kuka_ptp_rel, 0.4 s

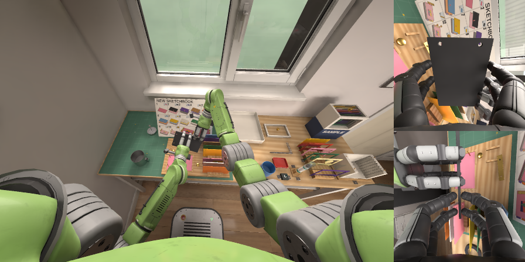R joints -14 29 29 43 134 163 135, 516 16 234, -39 31 -87, 91 -1 -42, 6, tips 18 -11 145, 18 11 146, -18 11 145, -18 -11 145. L joints -28 -42 37 98 127 46 17, 499 95 209, 90 0 -43, 41 -31 86, 102, tips 18 59 147, 18 -59 147, -18 -59 147, -18 59 147. Torso joints 829. Base. Head 2 55. Camera 106 4 885, 58 2 -82, 4 -100 0

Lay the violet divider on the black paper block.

R: PTP_REL {A1 1.90, A2 -3.17, A3 9.51, A4 -5.75, A5 -2.05, A6 -3.39, A7 -1.47}
R: GRIP(12.0)
R: SET_thumb({thumb_x 0.0, thumb_y -2.3, thumb_z 1.6})
R: SET_index({index_x 0.0, index_y 2.2, index_z 1.1})
R: SET_middle({middle_x 0.0, middle_y 3.2, middle_z 1.5})
R: SET_ring({ring_x 0.0, ring_y -1.6, ring_z 1.1})
L: PTP_REL {A1 4.85, A2 1.88, A3 -2.80, A4 1.93, A5 7.44, A6 -0.73, A7 -6.94}
L: GRIP(87.5)
SET_torso({t1 4.8})
